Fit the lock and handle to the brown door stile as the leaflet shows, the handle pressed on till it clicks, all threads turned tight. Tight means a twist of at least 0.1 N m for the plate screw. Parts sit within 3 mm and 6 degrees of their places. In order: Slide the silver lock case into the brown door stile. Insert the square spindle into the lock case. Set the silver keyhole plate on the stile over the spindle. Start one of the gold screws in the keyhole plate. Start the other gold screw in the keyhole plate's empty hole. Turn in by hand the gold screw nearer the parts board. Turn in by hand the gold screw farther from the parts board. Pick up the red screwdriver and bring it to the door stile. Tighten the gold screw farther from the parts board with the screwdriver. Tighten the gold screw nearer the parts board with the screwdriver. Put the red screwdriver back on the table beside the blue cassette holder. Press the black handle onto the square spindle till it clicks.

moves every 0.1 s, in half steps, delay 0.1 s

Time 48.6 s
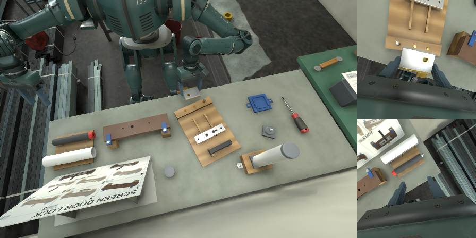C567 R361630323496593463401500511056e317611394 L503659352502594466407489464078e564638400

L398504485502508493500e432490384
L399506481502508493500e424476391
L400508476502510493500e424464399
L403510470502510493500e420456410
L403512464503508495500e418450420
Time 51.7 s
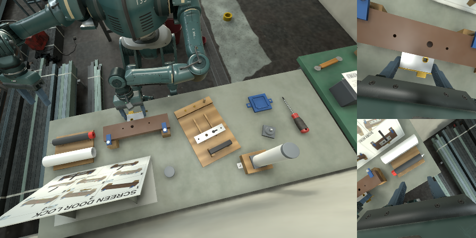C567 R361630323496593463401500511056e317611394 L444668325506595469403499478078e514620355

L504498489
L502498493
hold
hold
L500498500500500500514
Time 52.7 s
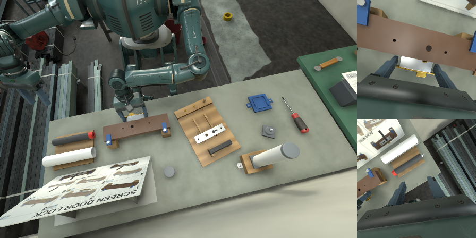C567 R361630323496593462401500511056e317611394 L444667323506595469403499478092e514619355

L500482503
L500482506
L498488513
L496496522
L494504526
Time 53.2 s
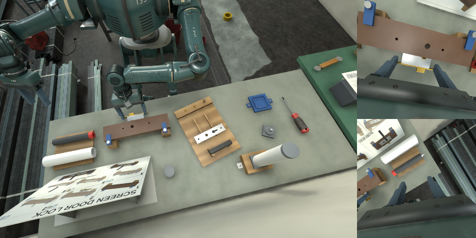C567 R361630323496593463401500511056e317611394 L444663326506595469403499478092e514618355

L494512526
L496516522
L497518515
L498516504
L499514498
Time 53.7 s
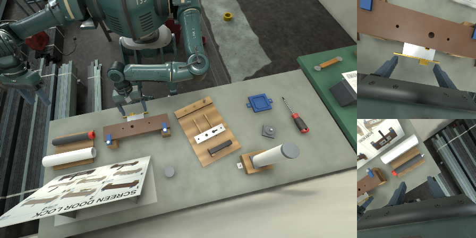C567 R361630323496593463401500511056e317611394 L443667331506595469402500478092e513620355

L502508493
L504502486
L506500479
L506500476
L506500476
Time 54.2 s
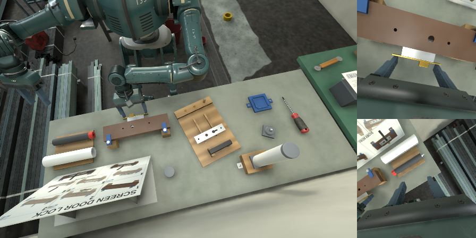C567 R361630323496593462401500511056e317611394 L443669327506595470403500478092e514620355

L504498478
L503500482
L502500487
L502500493
hold
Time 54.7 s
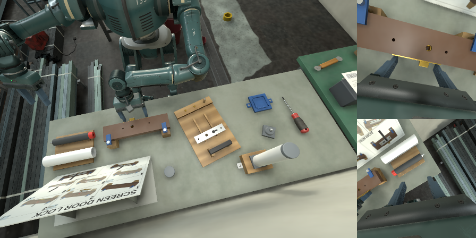C567 R361630323496593462401500511056e317611394 L444668323506595470403500478092e514620355

hold
L499476508500500500460
L500452521500500500460
L520436536500498500460
L548436540500494500460e547460502
L580460537500492500460e576456511
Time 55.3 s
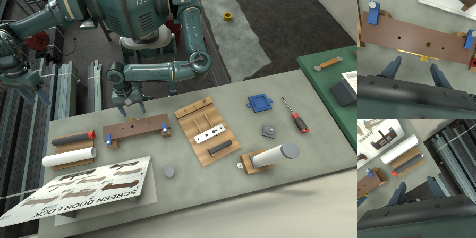C567 R361630323496593463401500511056e317611394 L447658328507595470403499476067e519613355

L598488531502492499467
L609504528503490500500
L612506525503490500500
L612508525502490499500
L612510525502490499500
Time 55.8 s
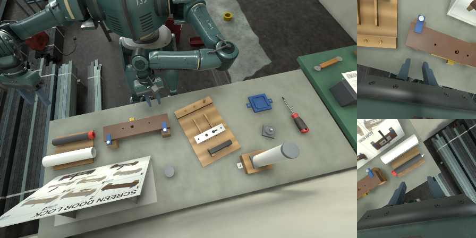C567 R361630323496593462401500511056e317612394 L474655336509595471405499468030e546611366

L610510524502490499500
L610508524502490499500
L609506525502492499500e578484591
L609508525502492499500
L605508523500492500500
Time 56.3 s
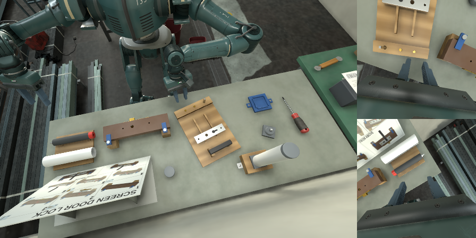C567 R361630323496593462401500511056e317611394 L504657343512595472408500460030e569609390

L598508521500492500500
L578504517
L559502513502498499500
L532502507
L510502502500498500500
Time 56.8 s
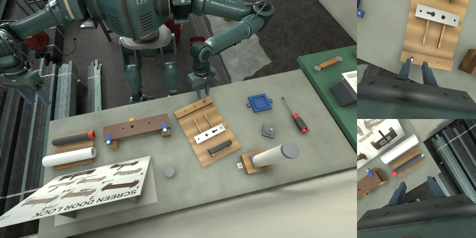C567 R361630323496593463401500511056e317611394 L526659348513596473410500456030e577606409

hold
hold
hold
hold
L501516502
L504534502502500499500
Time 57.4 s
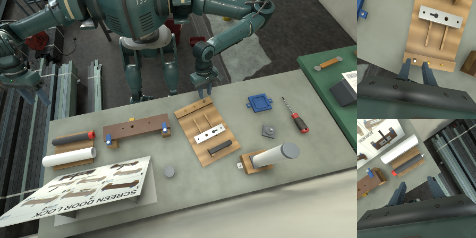C567 R361630323496593463401500511056e317611394 L526659348513596473410500456030e577607409

L504544502
L501544502
L500536500
L500524500
hold
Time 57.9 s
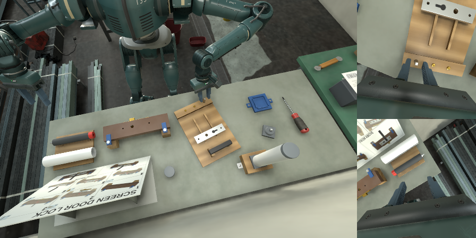C567 R361630323496593462401500511056e317611394 L526670348513596474410500455030e577610409

hold
L500500500
hold
L500500500499500498470
hold
hold
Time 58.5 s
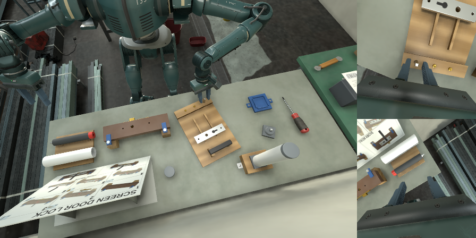C567 R361630323496593463401500511056e317611394 L526671348514595473410501455022e577610409

hold
hold
hold
hold
hold
L500474500
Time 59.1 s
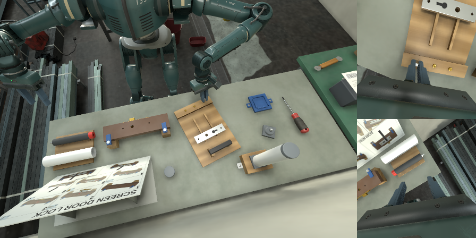C567 R361630323496593463401500511056e317611394 L526671348514595473410501455007e577610409

L499446498
L492420494
L480408489501502502500
L449422478501506502500
L422450464500506500500
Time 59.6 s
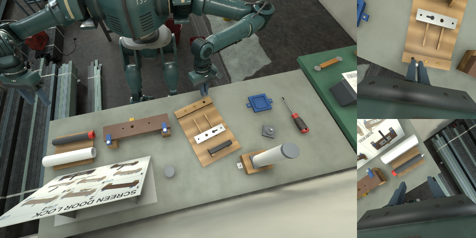C567 R361630323496593462401500511056e317611394 L521651346512596473409500458007e575606403

L404480456502506499500
L398498456501508502500e435504395
L396506455500510503500
L397506454498510501500
L397506454500508500500
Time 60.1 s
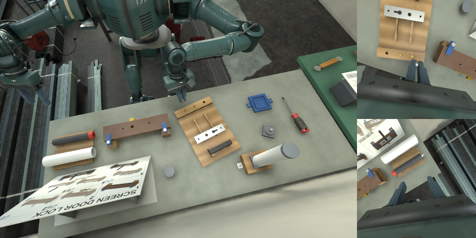C567 R361630323496593462401500511056e317611394 L494649333511596473407500464007e557608375

L397506454500508500500
L396504455498510501500
L397504454498510501500
L397504454500508503500
L398506456500508503500
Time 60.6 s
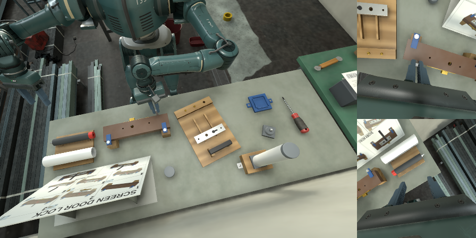C567 R361630323496593463401500511056e317611394 L466651321508596473404500472007e532609358

L402506457498508501500
L409504459498506501500
L426502466498504501500
L447502475498504501500
L471502485
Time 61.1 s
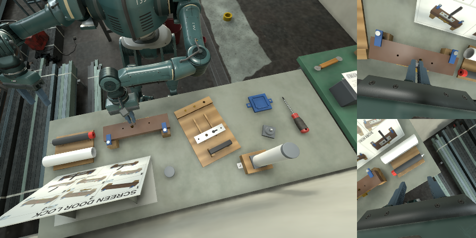C567 R361630323496593463401500511056e317611394 L445652312507596473403500476007e512608353

L490500495
hold
hold
L500502500499500498500
L501506502496500498500
L500510503
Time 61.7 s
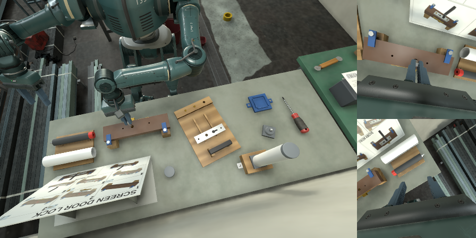C567 R361630323496593463401500511056e317611394 L442652311507596472403500477007e509608353

L500512503
L500512503
L498512501
L500512500
L498512501
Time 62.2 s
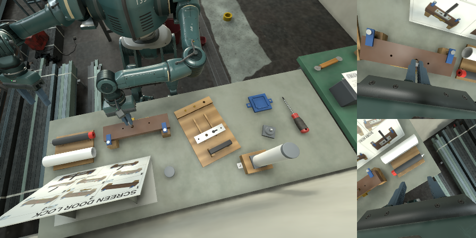C567 R361630323496593463401500511056e317611394 L442655312507595471403500477007e509610353

L500510500
L500510500
L500510500
L500512500
L500512500
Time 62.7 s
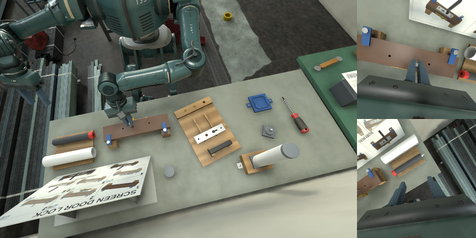C567 R361630323496593463401500511056e317611394 L442658312507595471403500477007e509612353

L500510500
L500510500
hold
hold
L500502500500500500515
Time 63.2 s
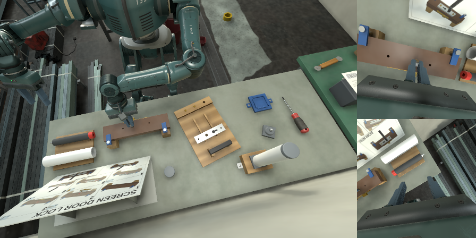C567 R361630323496593462401500511056e317611394 L442660312507595470403500477007e509612353

L502500499
hold
L500498500
hold
hold
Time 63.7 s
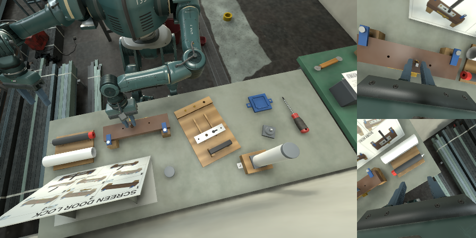C567 R361630323496593463401500511056e317611394 L442660311507595470403500477022e509612353

hold
hold
L503472500500504500528
L510450499500508500500
L546454498503518500500
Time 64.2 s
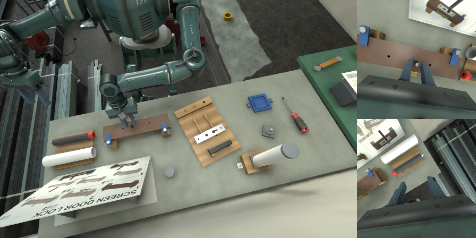C567 R361630323496593463401500511056e317611394 L443656311506595470402500479031e510609353

L583476495506530500500
L607496492506540500500
L611510494506546500500
L611518494504550502500
L611518494501552502500
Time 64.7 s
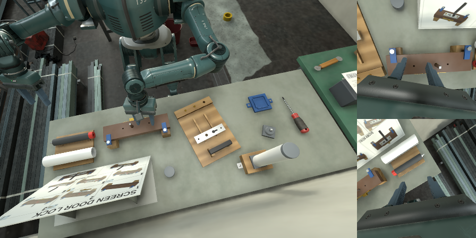C567 R361630323496593462401500511056e317611394 L467653310496596474401499512050e537610361

L612518496501556502500
L611516494501556502500
L611516494498556501500
L612516496495554504500
L610518495495552504500
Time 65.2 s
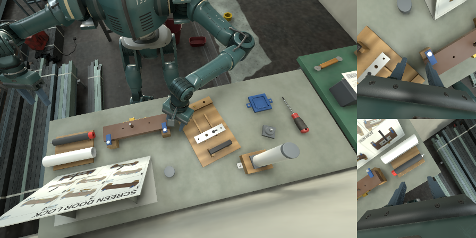C567 R361630323496593462401500511056e317611394 L497657309482596479420498560050e559612377

L611516494495550504500
L608516494494544505500
L604514495493538504500
L584512496494530502500
L561510497497520500500
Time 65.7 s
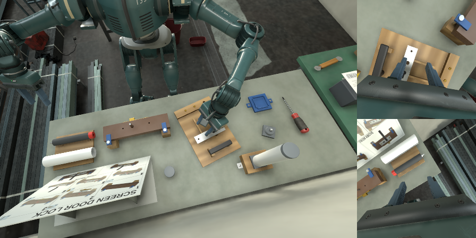C567 R361630323496593462401500511056e317611394 L526661307470594483450499586050e567613388

L531506497500510500500
hold
L500500500
L498498501499500498500
hold
